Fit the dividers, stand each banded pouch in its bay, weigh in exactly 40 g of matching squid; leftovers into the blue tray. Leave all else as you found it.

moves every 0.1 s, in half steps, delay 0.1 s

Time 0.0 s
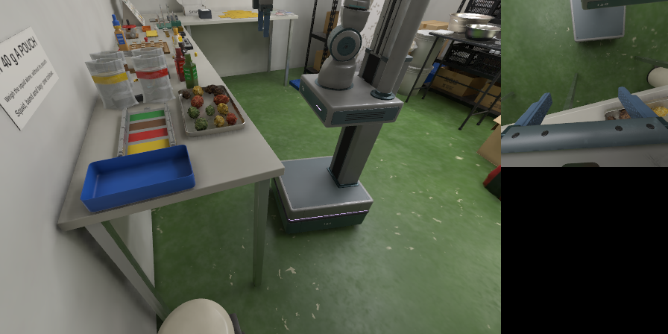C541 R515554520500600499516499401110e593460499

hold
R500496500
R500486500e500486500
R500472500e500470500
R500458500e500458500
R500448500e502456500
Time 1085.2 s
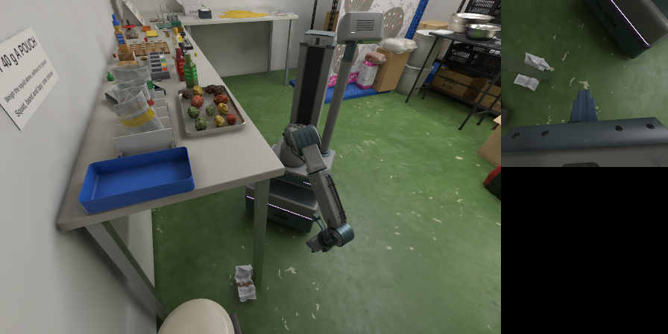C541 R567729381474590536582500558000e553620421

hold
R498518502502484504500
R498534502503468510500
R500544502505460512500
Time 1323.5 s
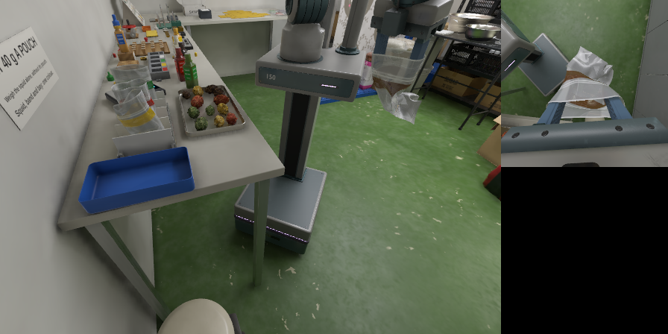C541 R578542373521597514551502414063e553432433

R393472513496538514500
R391476515496538514500
R390476517496538515500
R392476517498538516500
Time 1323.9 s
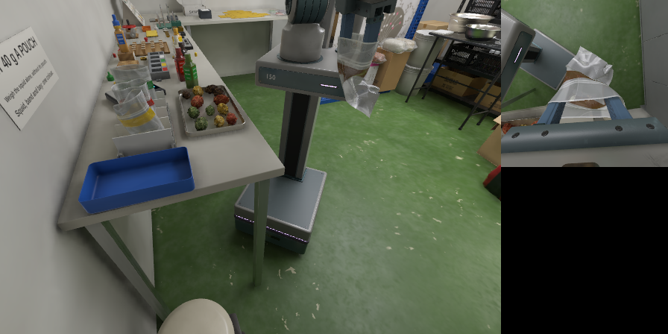C541 R554536376514599506522503403063e548428444

R392476519498538514500
R391480523496538514500
R390482527496538514500
R393484530496538514500
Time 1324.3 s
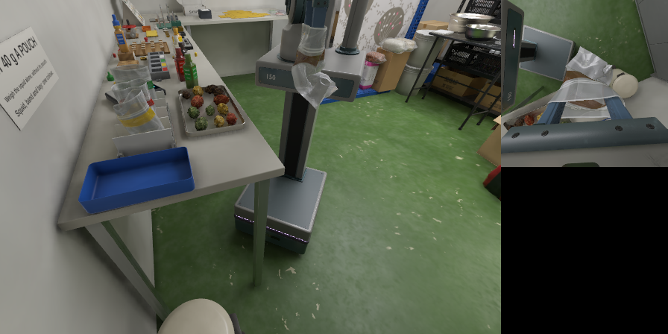C541 R532531380505600501495501400063e545427452

R394486532499536510500
R397490537501536504500
R396494541500534500500
R398496543500534500500
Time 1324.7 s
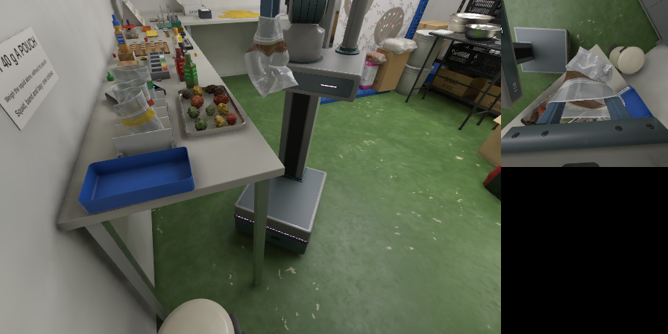C541 R513529386500600500473500404063e542426456

R401498546499534502500
R402498549499534502500
R402500551500532500500
R400500548502532501500
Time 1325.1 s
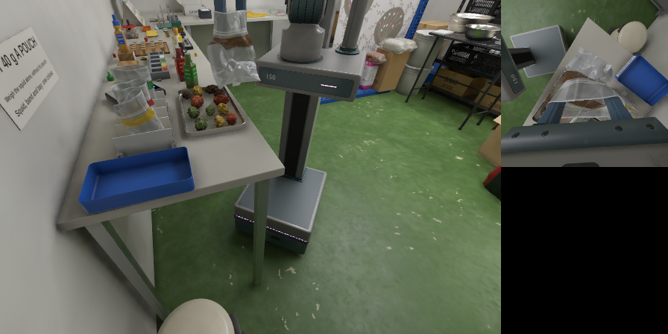C541 R490528397500600499448499415063e540426456

R400500548502534501500
R405500547502532501500
R414500544499528502500
R429500535499524502500
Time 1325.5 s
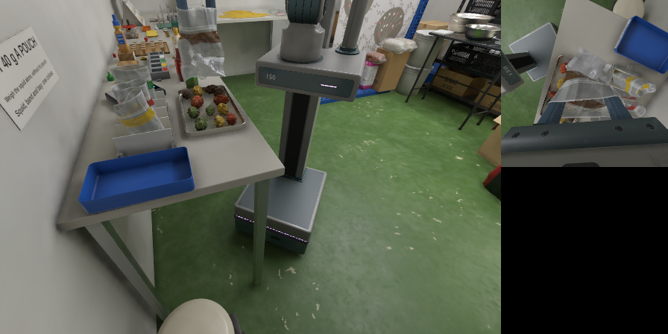C541 R473528405501600500432500427063e535428451

R459500520
R485500509500506500500
hold
hold
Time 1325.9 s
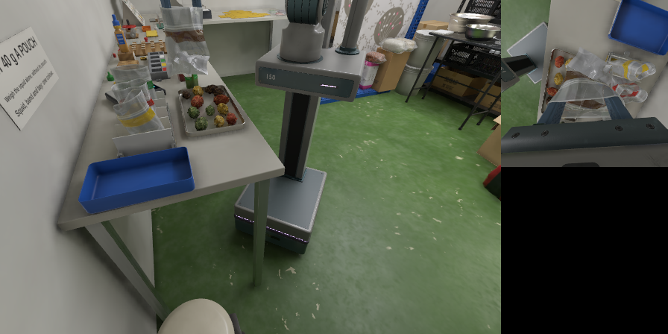C541 R463528410500600500424500435063e531429448

R501500498
hold
hold
hold
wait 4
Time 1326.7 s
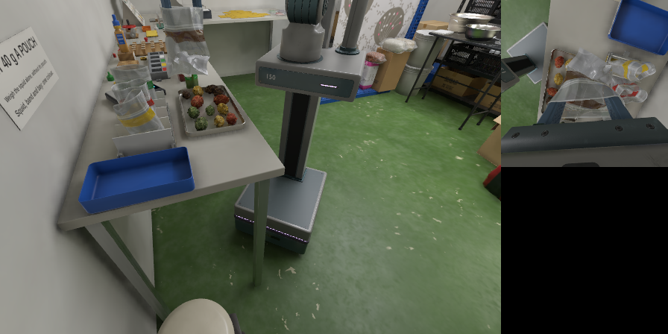C541 R463528410500600500424500435063e531429447

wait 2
R499502502
R497504503502498501500
R497506505504498499500
R495508505504498499500
R494510509504498499500e487504495
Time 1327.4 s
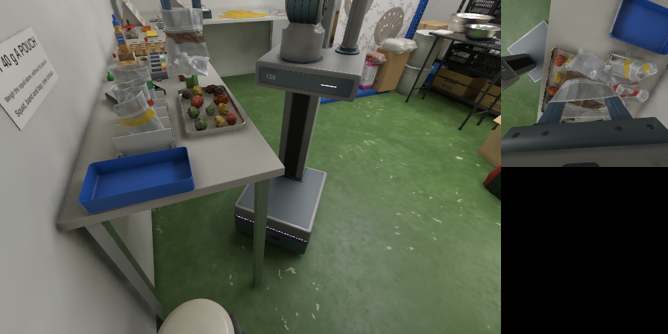C541 R463529411500600501424501435063e531429447

R493514511507498498500e482504497
R493516513507496498500e480506499
R493518513507496496500e478506498
R492518514509496496500e473506499
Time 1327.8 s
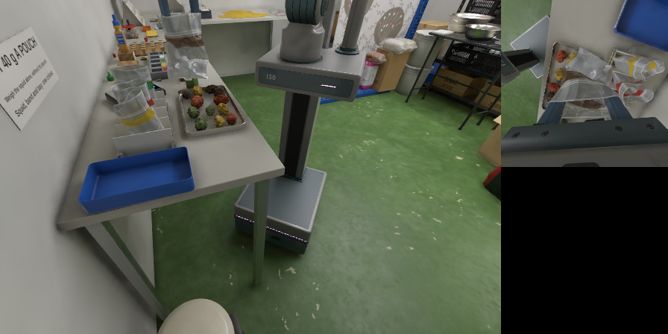C541 R461532413502600506426505433063e528430446

R490520516509496496500e471506499
R487522517507494496500e468508502
R487522517506494493500e465508505
R487522519506494493500e462508511
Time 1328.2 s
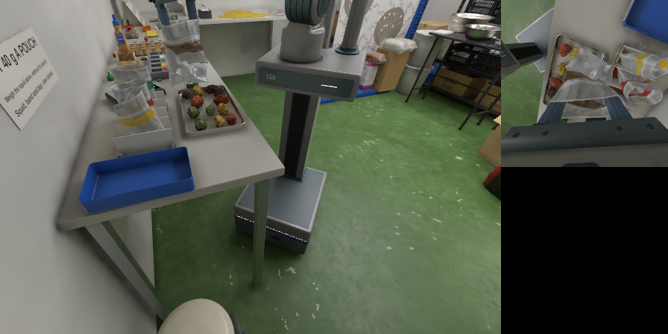C541 R459536416505599512429511431063e522431446

R487522519505494495500e462510513
R485520519505494495500e462510519
R485518519503494495500e459510522
R485516519502494494500e459510529
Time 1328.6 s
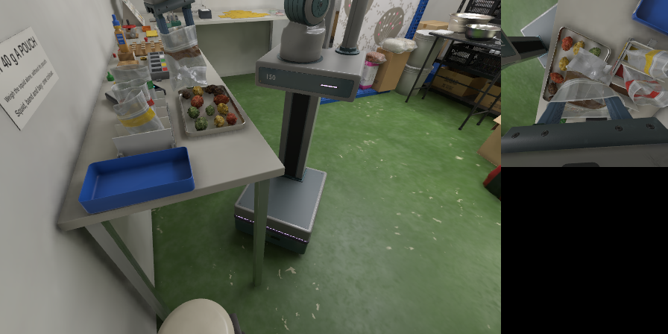C541 R456541420508598516432517429063e514433448

R483514518499494496500e462510534
R483510518499494496500e463512538
R481506518497494497500e465510540
R479504517497496497500e467510545
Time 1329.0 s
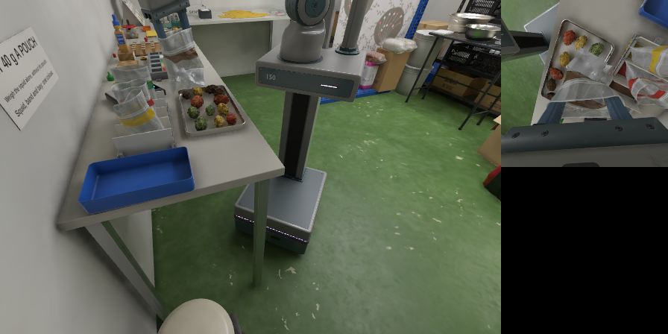C541 R453543423511598516436519426063e506435455

R479500517494496498500e473510549
R479496517494496500500e476510552
R476490519493496502500e482508553
R476486519493498504500e486506552
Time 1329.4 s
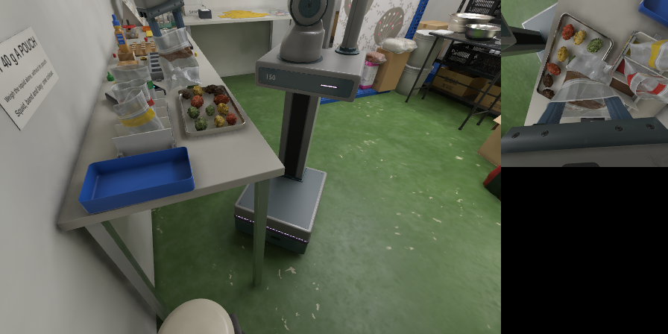C541 R448543427511599513439516423063e500437464

R477484517491498504500e491506551
R477482517491498504500e493506550
R477480517492498506500e496508548
R479478517494500507500e500506546
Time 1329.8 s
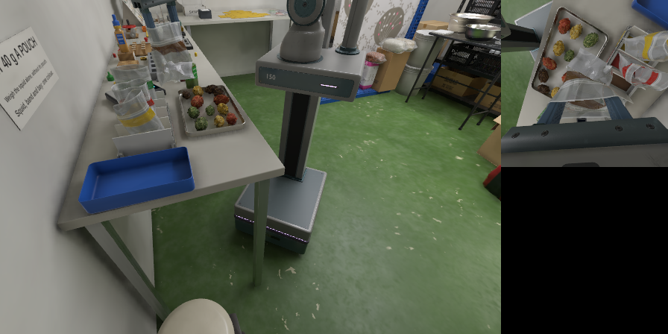C541 R444540430508599507439510421063e498439475

R481478516494500507500e501506542
R483480516494500507500e503504536
R484480514495500505500e504504532
R487482511495500505500e504504526
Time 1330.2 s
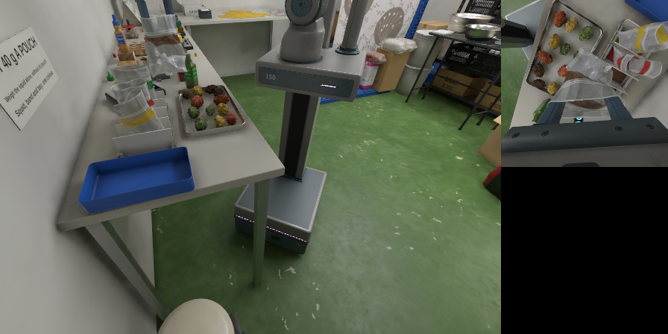C541 R440535433503600503439504421063e498440484

R489486510e503504521
R492490508497500503500e502502515
R495494505e501500511
Re501500504
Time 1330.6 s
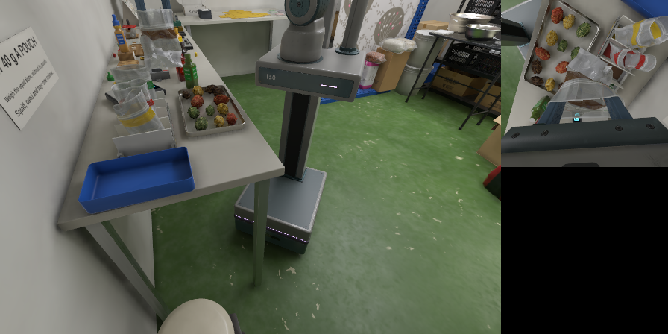C541 R438532435500600500439500421063e499441488

hold
hold
R500498500
hold
hold
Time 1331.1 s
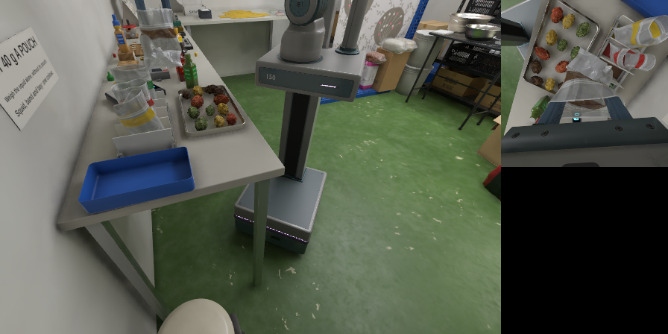C541 R437532435500600500439500421063e499441489

R477508486509504504500
R454518471520508509500
R436528460526510511500e433534439
R435532462526510511500e431540439
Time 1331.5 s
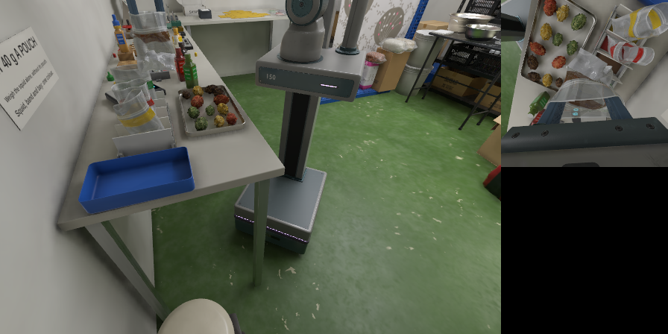C541 R432534432497600509437505423063e495442484

R444534471520508509500e440542447
R453536475514506508500e452538456
R460540479509506506500e457536466
R463542484507504504500e462536471
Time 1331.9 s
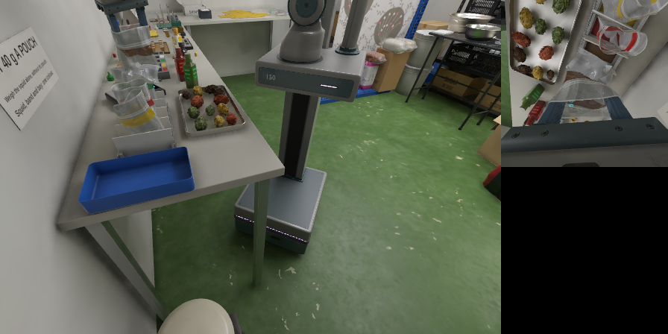C541 R421542425492597522432511427063e482451473

R466544487505504503500e463536474
R470542488505502503500e469534477
R481526493503502503500
hold
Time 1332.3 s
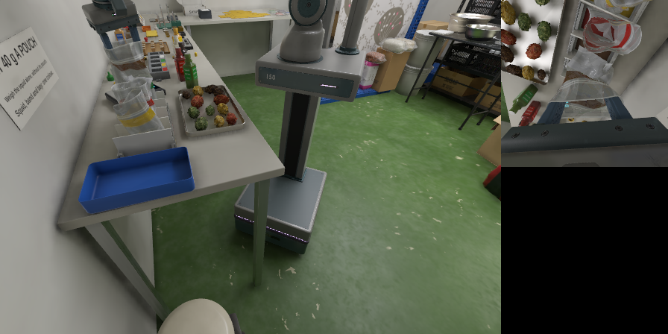C541 R414550423491596526430512429063e475458468

R500500500
hold
hold
hold
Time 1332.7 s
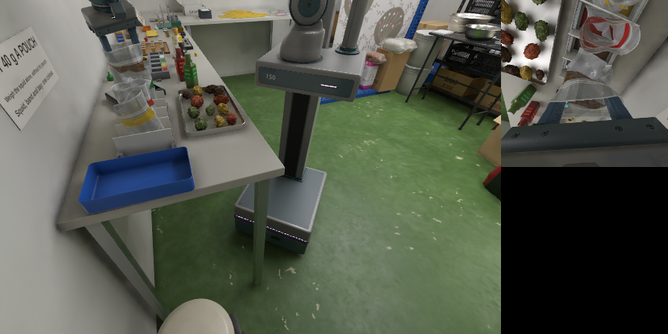C541 R414551423490596526430512430063e474459467

hold
R500518500
R498538499
R498550499
R499548498
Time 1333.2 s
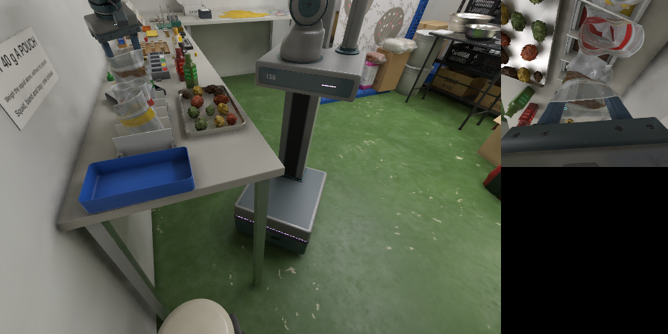C541 R414554423490596526430512430063e472460466

R501544498
R500540500e486520498
R498534499e485520500
R500534500
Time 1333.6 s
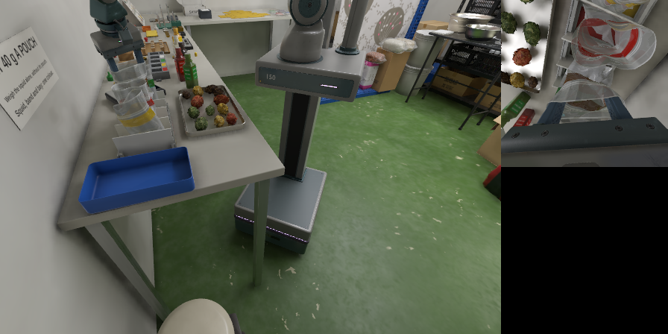C541 R413564422490596526430512430063e469464465

R501534498
R501534498
R500524500
hold
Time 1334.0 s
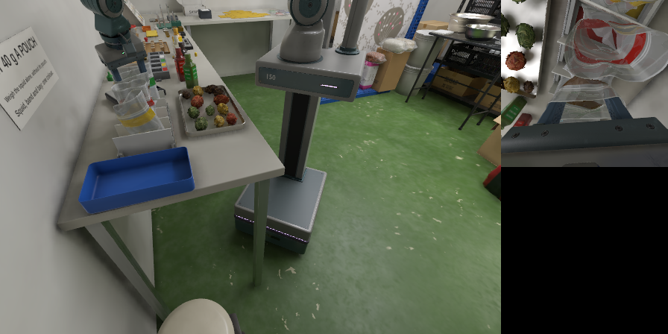C541 R413570422490596526430512430063e467468464

hold
hold
hold
hold
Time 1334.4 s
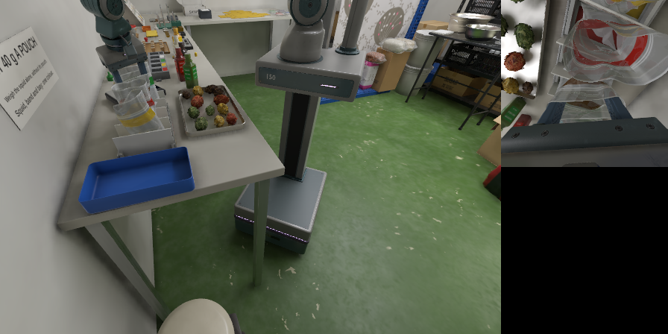C541 R413571422490596526430512430063e467468464

hold
hold
hold
hold
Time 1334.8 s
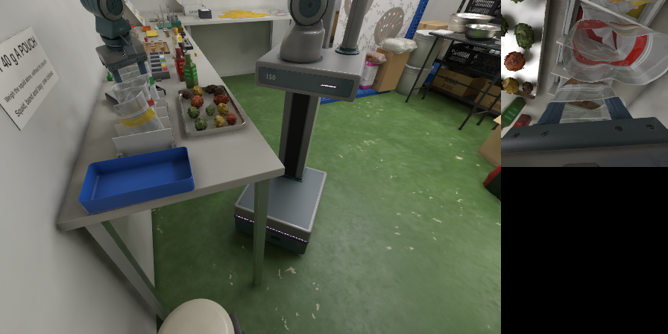C541 R413571422490596526430512430063e467468464

hold
hold
hold
hold
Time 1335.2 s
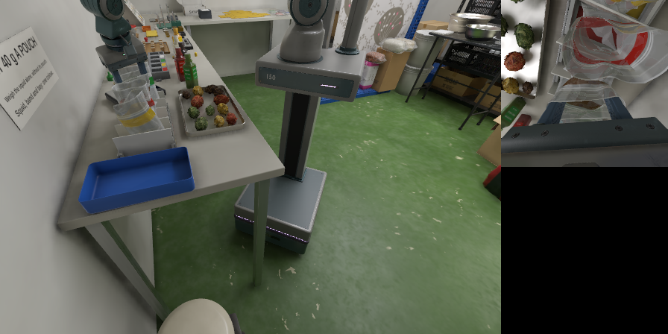C541 R413571422490596526430512430063e467468464

hold
hold
hold
hold
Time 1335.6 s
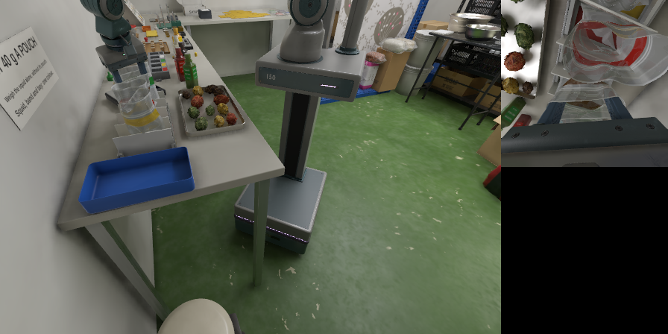C541 R413571422490596526430512430063e467468464

hold
hold
hold
hold
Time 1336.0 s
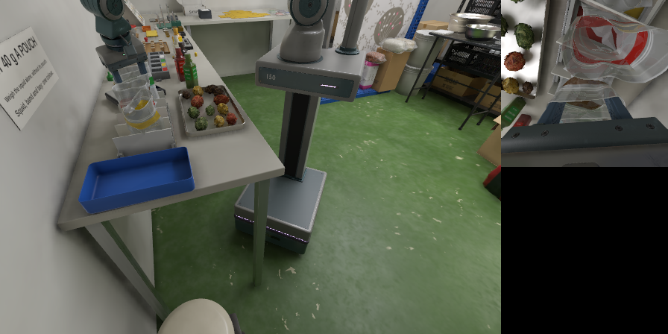C541 R413571422490596526430512430063e467468464

hold
hold
hold
hold
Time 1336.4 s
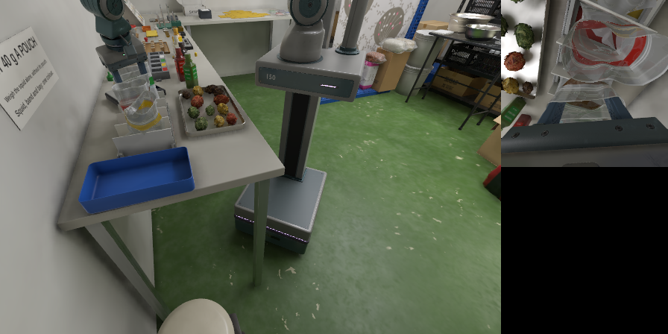C541 R413571422490596526430512430063e467468464

hold
hold
hold
hold
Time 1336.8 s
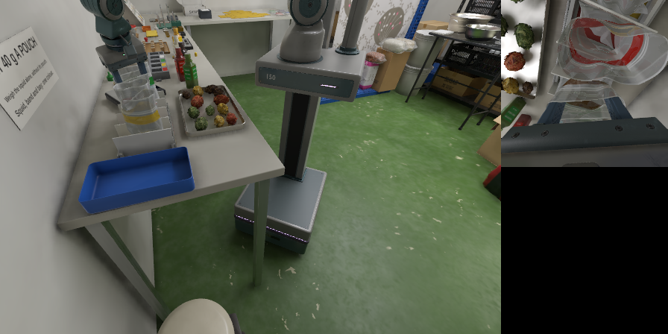C541 R413571422490596526430512430063e467468464

hold
hold
hold
hold
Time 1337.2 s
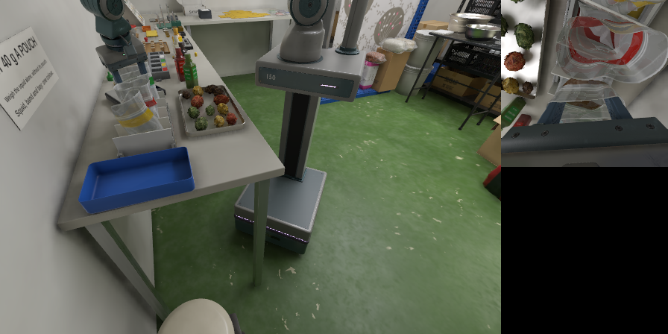C541 R413571422490596526430512430063e467468464

hold
hold
hold
hold
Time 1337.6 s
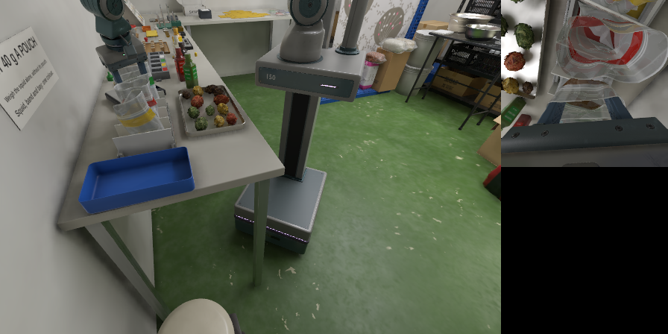C541 R413571422490596526430512430063e467468464

hold
hold
hold
hold
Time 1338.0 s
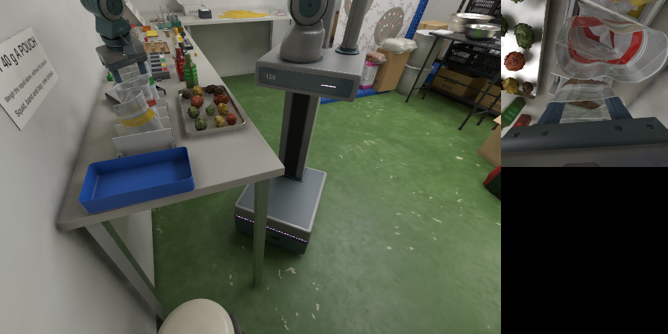C541 R413571422490596526430512430063e467468464

hold
hold
hold
hold
hold
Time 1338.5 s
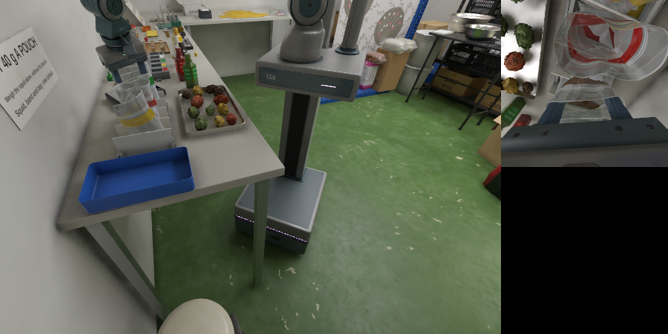C541 R413571422490596526430512430063e467468464

hold
hold
hold
hold
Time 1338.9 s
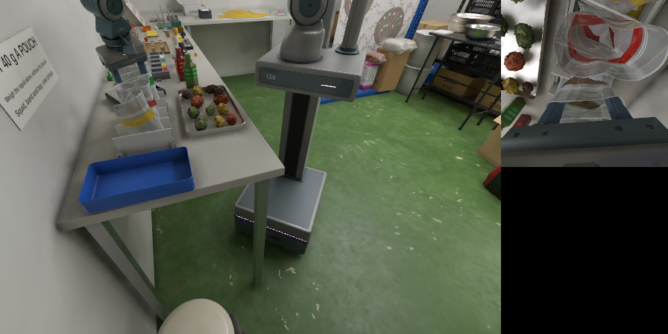C541 R413571422490596526430512430063e467468464

hold
hold
hold
hold
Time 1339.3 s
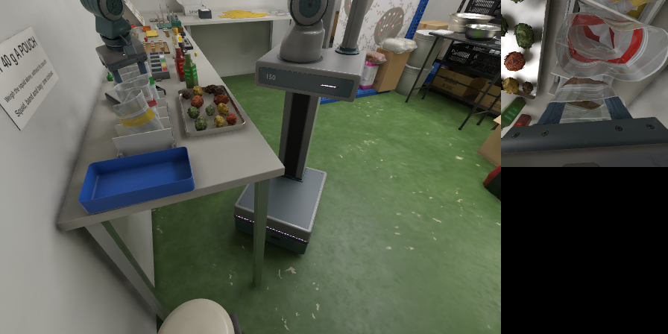C541 R413571422490596526430512430063e467468464

hold
hold
hold
hold
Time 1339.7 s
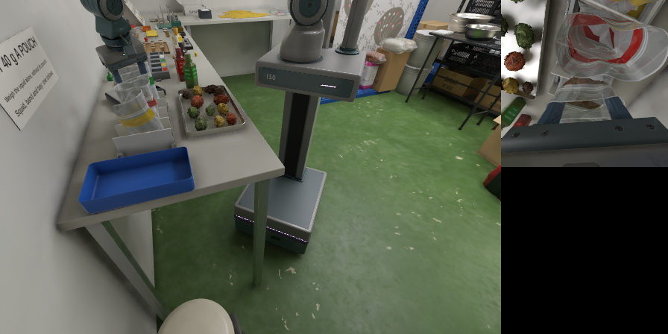C541 R413571422490596526430512430063e467468464

hold
hold
hold
hold
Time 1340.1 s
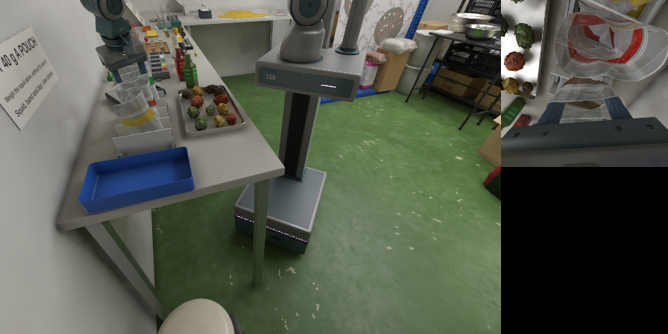C541 R413571422490596526430512430063e467468464

hold
hold
hold
hold
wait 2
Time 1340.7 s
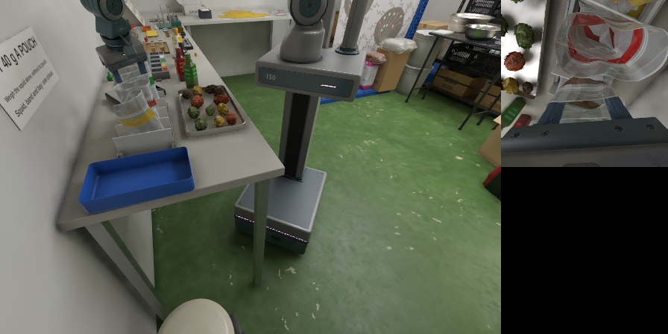C541 R413571422490596526430512430063e467468464

hold
hold
hold
hold
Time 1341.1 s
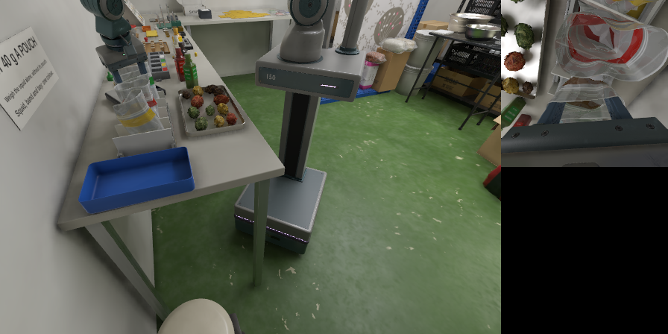C541 R413571422490596526430512430063e467468464

hold
hold
hold
hold
